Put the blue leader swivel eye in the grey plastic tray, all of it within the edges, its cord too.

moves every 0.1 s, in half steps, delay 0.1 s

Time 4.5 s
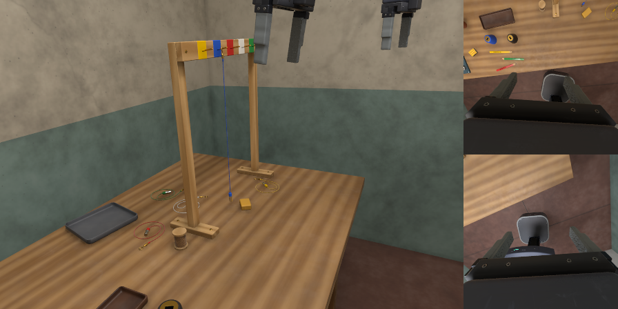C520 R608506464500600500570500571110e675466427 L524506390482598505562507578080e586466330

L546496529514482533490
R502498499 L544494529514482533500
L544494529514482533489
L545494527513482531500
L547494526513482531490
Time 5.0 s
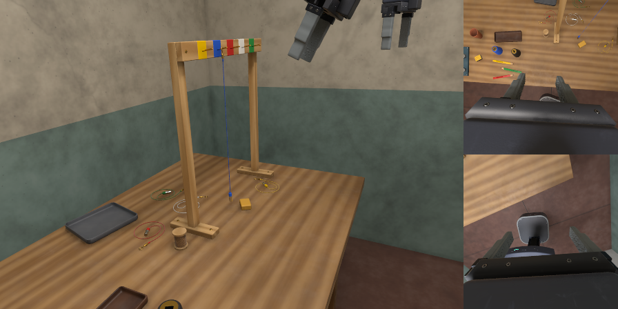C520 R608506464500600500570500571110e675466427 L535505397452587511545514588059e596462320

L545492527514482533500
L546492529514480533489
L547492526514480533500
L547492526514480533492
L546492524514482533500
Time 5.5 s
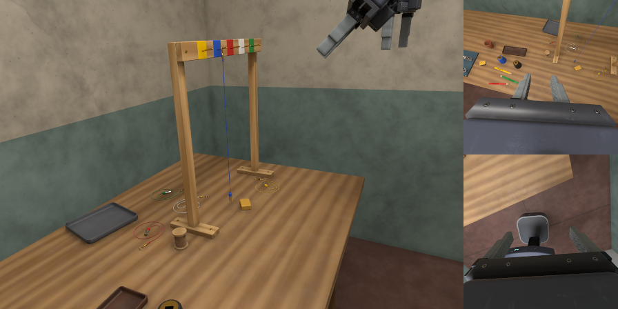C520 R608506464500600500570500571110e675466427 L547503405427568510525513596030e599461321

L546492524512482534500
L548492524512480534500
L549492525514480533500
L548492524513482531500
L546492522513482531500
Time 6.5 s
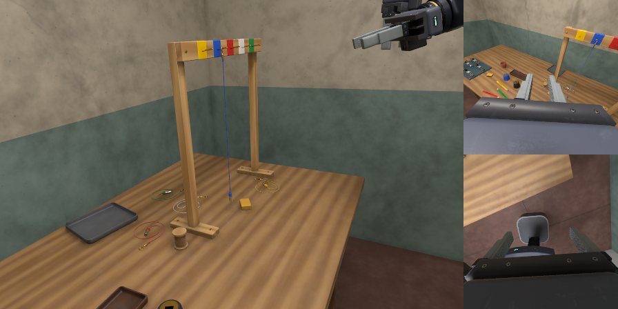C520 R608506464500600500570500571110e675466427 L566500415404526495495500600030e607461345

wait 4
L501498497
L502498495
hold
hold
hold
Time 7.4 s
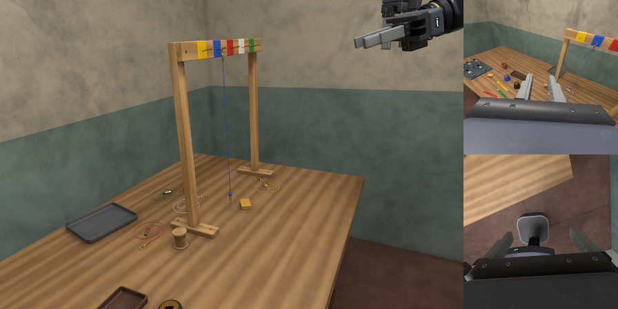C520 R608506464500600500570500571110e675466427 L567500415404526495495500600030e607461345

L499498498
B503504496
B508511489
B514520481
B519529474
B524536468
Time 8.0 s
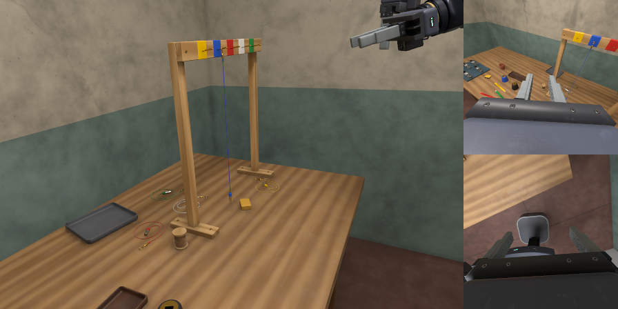C520 R606506466500600500573500568110e670466425 L562500418403526498498500600030e599462346

B530543460
B534547455
B538551451
B540555448
B542558445
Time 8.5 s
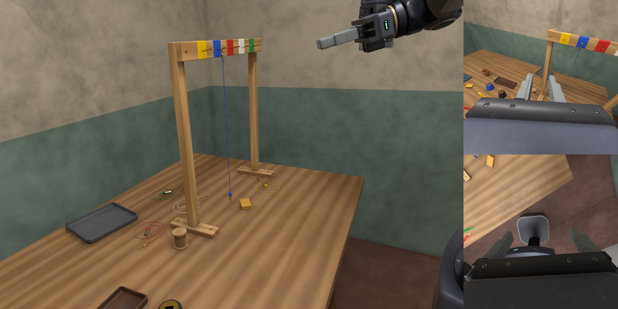C520 R596506470500600500583500556110e651466420 L545500429404526513514500599030e568462354

B542558445
B543558444
B543558444
B541555447
B536550453
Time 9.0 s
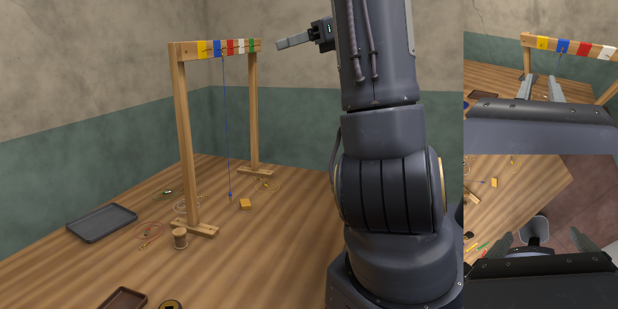C520 R584506478500600500592500539110e629466418 L526500448409526532533500594030e535462369

B532546457
B528540462
B524533469
B518525477
B512518484
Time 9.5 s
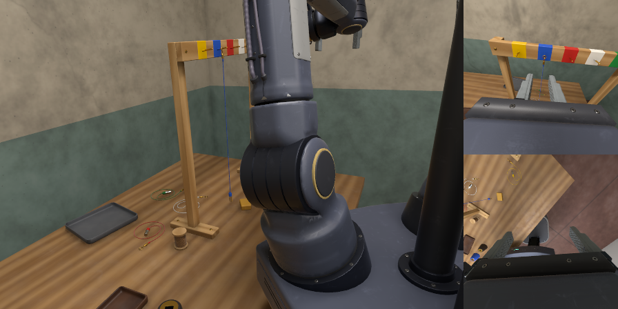C520 R576506484500600500596500526110e615466419 L515500463414526544546500589030e515461382

B505509492
hold
hold
hold
hold
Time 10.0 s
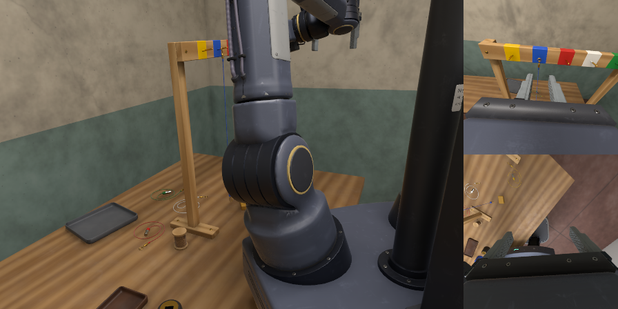C520 R576506485500600500597500524110e613466419 L514500465415526546548500588030e512461384

hold
hold
hold
L488502502
L475508508500498500496
L458514514
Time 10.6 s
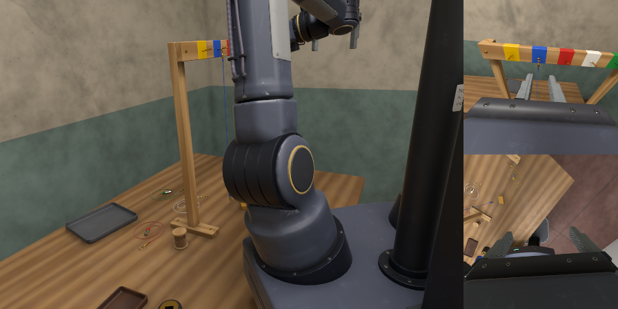C520 R576506485500600500597500524110e613466419 L512501466415526546547500588030e512462384

L449516518500498500493
L441518520502498499500
L443518520502498499500
L452516519
L463510515500500500497
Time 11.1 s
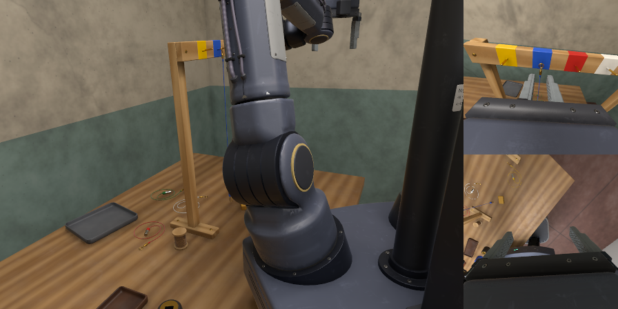C520 R576506485500600500597500524110e613466419 L499505471414526544545500589023e508462385

L474506509
L485502505
hold
L499500498
hold
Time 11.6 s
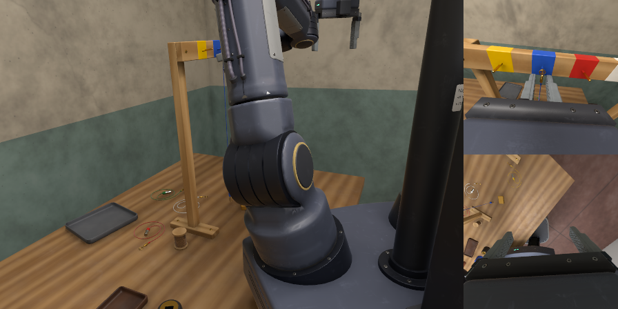C520 R576506485500600500597500524110e613466419 L494507473414526544545500589020e507462386

L501498497500500500480
hold
hold
hold
hold
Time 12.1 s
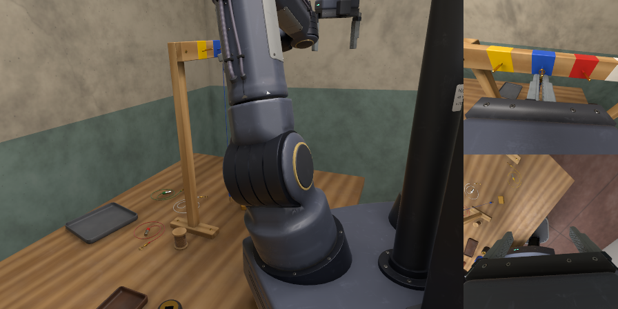C520 R576506485500600500597500524110e613466419 L494507473414526544545500589005e507462386

hold
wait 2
L504496494
L510494492
L519494487
L523496486
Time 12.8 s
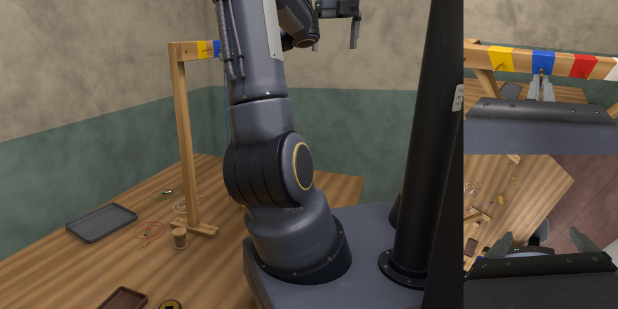C520 R576506485500600500597500524110e613466419 L496506473414526544545500589005e507462385

L526496483499500498500
L522496478
L515496465495500493500
L506494451494502487500
L495490430492502482500
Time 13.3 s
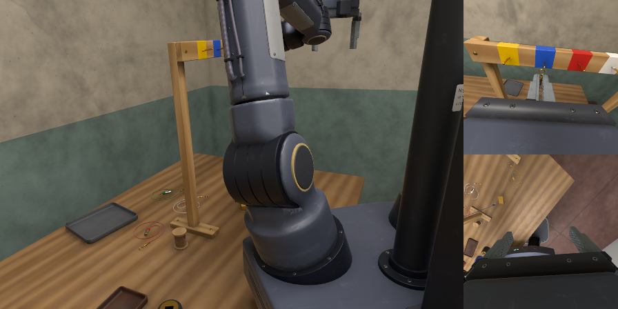C520 R576506486500600500597500524110e613466419 L501505467415530544546500589005e506461380

L485488412488502477500
L479488397484504472500
L475486390483504470500
L468486388483504470500
L460486395481504470500
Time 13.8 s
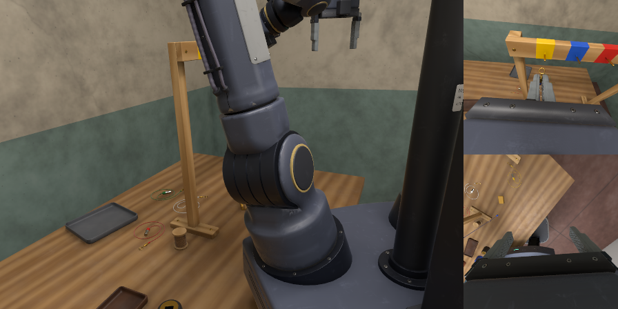C520 R576506485500600500597500524110e613466419 L497502443426553542549500587005e489462355

L446486404481504470500
L433486411481504470500
L421488419485502474500
L415490426486502477500
L411494440488502483500e471544434
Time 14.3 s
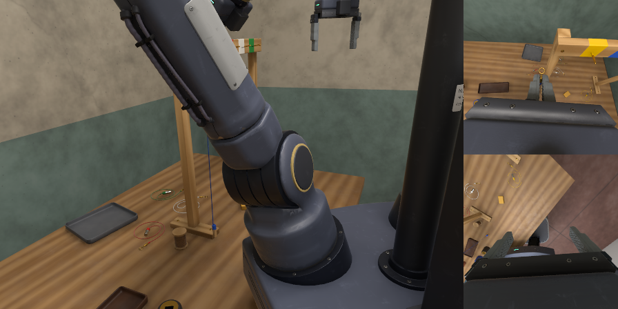C520 R575506485500600500597500524110e613466419 L480499420444575535553500585005e476474330

L411496457492502488500
L413498481495500493500
L417500503496500495500
L419500528497500497500
L423500548497500497500
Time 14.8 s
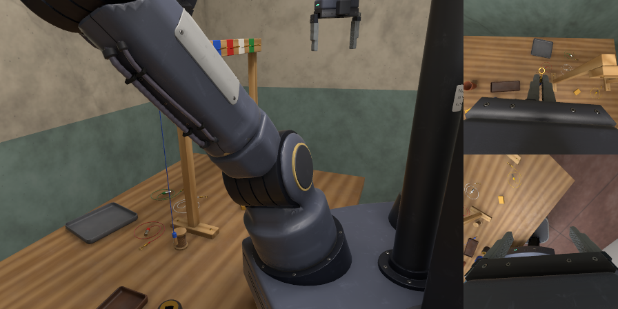C520 R575506485500600500597500524110e613466419 L457499414452582531554500584005e474477324

L420502563e516466552
L419504570501500504500
L415504574505500507500
L414506574507500508500
L415506574508498510500
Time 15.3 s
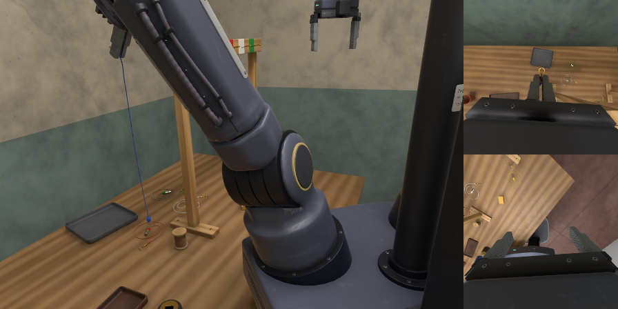C520 R575506485500600500597500524110e613466419 L433501433451582531554501584005e481467340

L419508572509498514500
L420510570510498516500
L424510567512498515500
L430510562511498513500
L437510558509500514500
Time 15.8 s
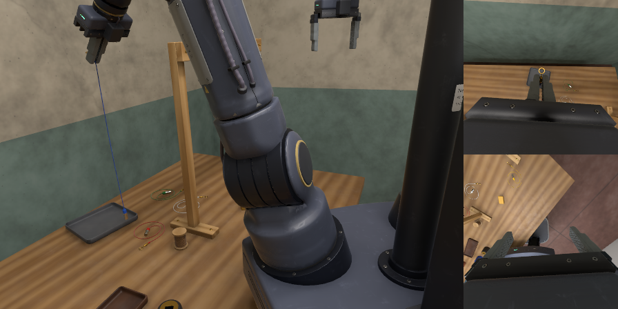C520 R575506485500600500597500524110e613466419 L414504449443574535552500585005e491462364

L446510551509500514500
L450512545509498514500
L458510538508498512500
L465510533507500508500
L474508528505500507500
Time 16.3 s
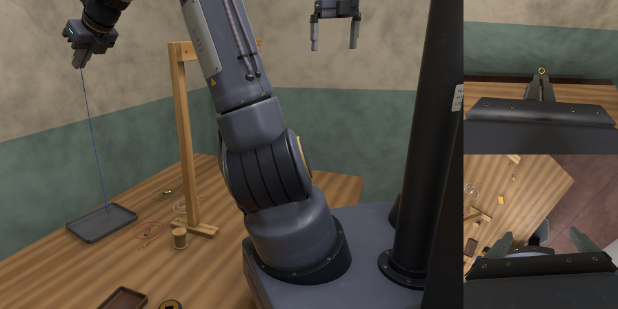C520 R575506485500600500597500524110e613466419 L400507460435565538551500586005e490464380

L478504522504500505500
L486502515
L491500510
L497500503
L500498500
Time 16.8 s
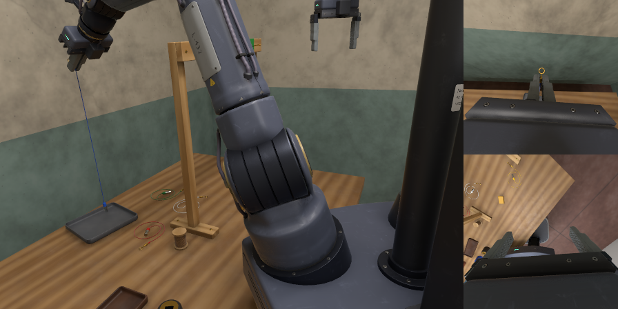C520 R575506485500600500597500524110e613466419 L395508465433563540551500586005e489466385

hold
hold
hold
hold
hold
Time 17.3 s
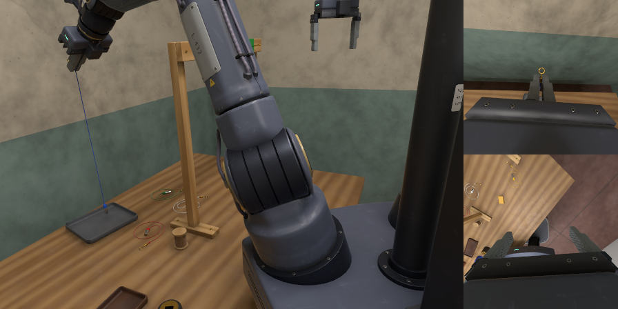C520 R575506485500600500597500524110e613466419 L395508465433563540551500586005e489466385

L504496499
hold
hold
L504498499
hold
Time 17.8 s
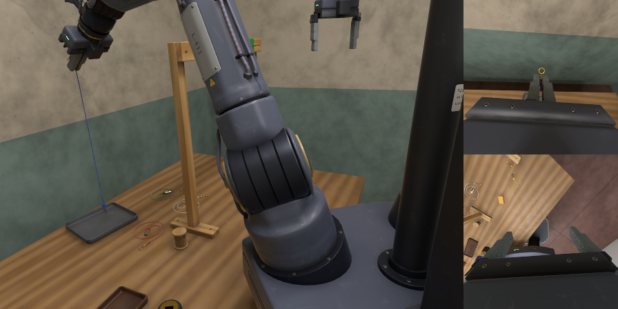C520 R575506485500600500597500524110e613466419 L395508465433563540551500586005e489466385

hold
hold
hold
hold
hold
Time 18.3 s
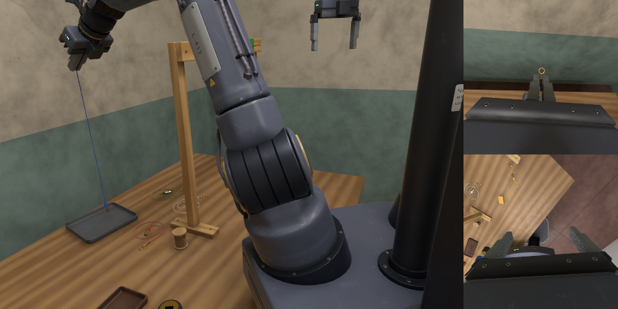C520 R575506485500600500597500524110e613466419 L396508465433563540551500586005e489466385

hold
hold
hold
hold
hold
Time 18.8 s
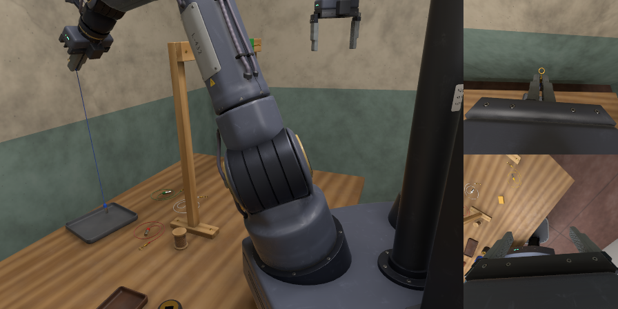C520 R575506485500600500597500524110e613466419 L396508465433563540551500586005e489466385

hold
hold
hold
hold
hold
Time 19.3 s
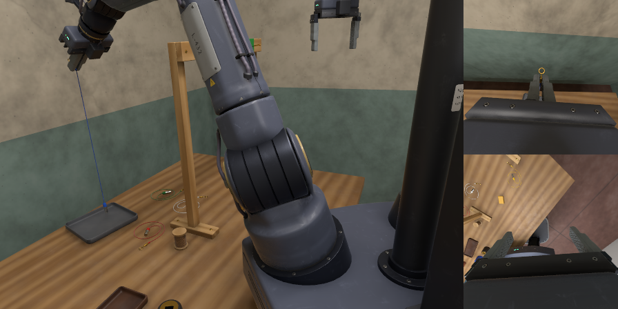C520 R575506485500600500597500524110e613466419 L396508465433563540551500586005e489466385

hold
hold
hold
hold
hold
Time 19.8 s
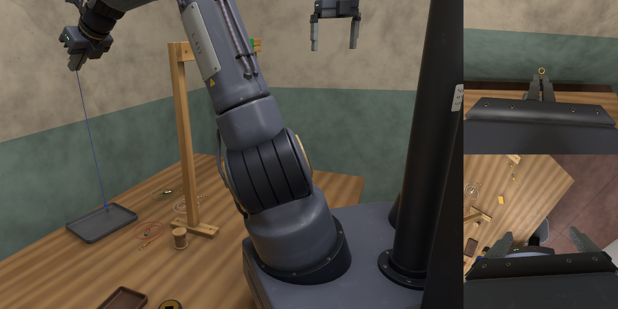C520 R575506485500600500597500524110e613466419 L396508465433563540551500586005e489466385

hold
hold
hold
hold
L505518496
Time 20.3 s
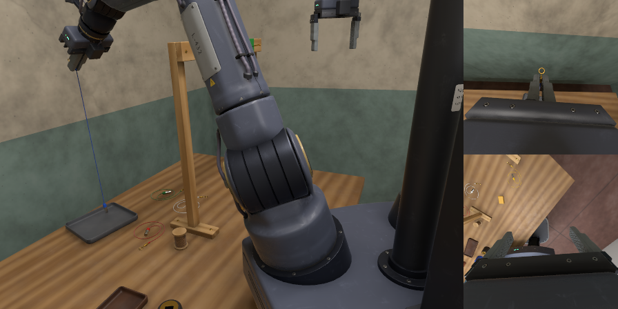C520 R575506485500600500597500524110e613466419 L396508465433563540551500586005e489466385

L509540495499500498500
L511564490496500495500
L514578485495500491500
L512590473490500484500
L511596464488500479500
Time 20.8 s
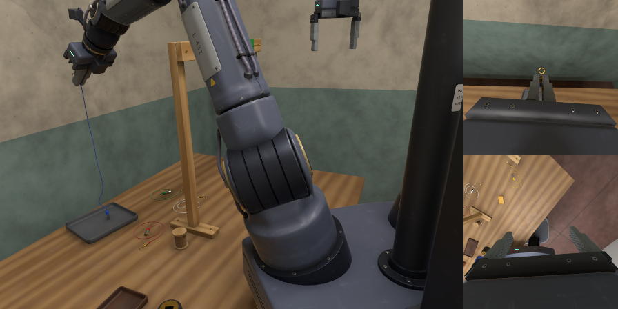C520 R575506485500600500597500524110e613466419 L398522463436567538551500586005e488467386

L498600463488500477500
L483600470488500477500
L469604483486500477500
L464600500486500477500
L467602516486500477500
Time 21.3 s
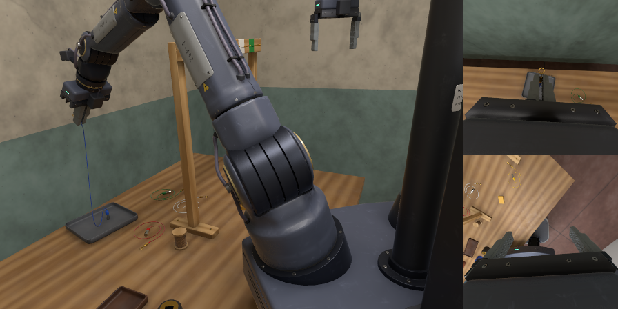C520 R575506485500600500597500524110e613466419 L394549457451582529551500586005e477475394

L478600527488500477500
L495600534488500477500
L512600534488500477500
L527602524486500477500
L535598505486500479500
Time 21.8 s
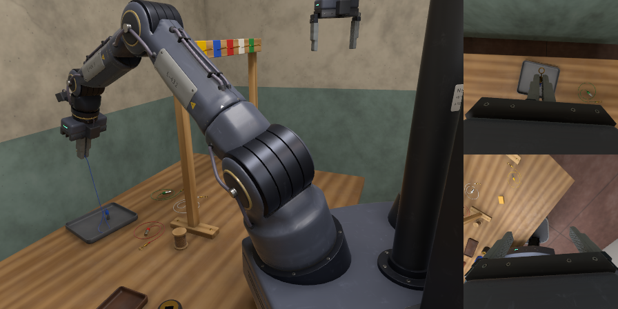C520 R575506485500600500597500524110e613466419 L391576465470594518551500586005e465495408

L540598482488500479500
L538600464488500477500
L525598451488500479500
L510600448490500482500
L486594460492500488500
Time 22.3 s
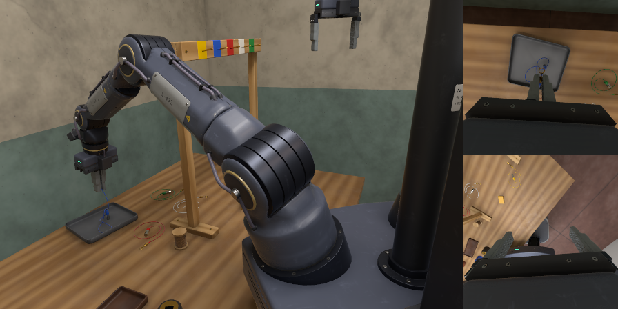C520 R575506485500600500597500524110e613466419 L399605456490599506551500586005e458507411

L468582479495500493500
L459570497499500496500
L460556507
L470538510
L480526509
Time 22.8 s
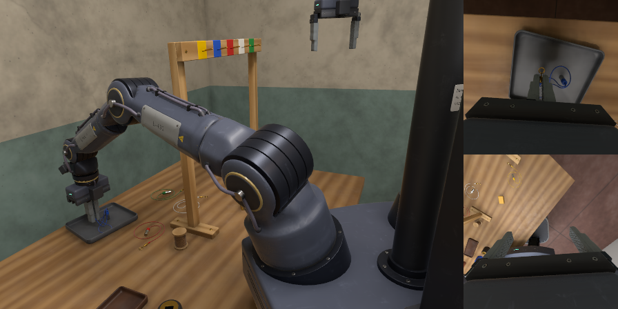C520 R575506485500600500597500524110e613466419 L390621455494600504550500586005e450528412

hold
L498502501
hold
hold
L502498499500500500513
hold
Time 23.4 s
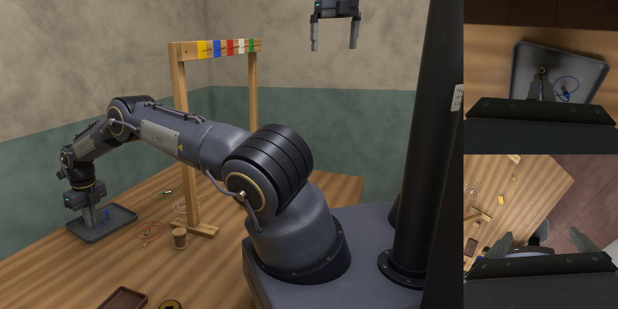C520 R575506485500600500597500524110e613466419 L388624456494600504550500586005e450532412

hold
hold
L504494499
L504484499
L502466499
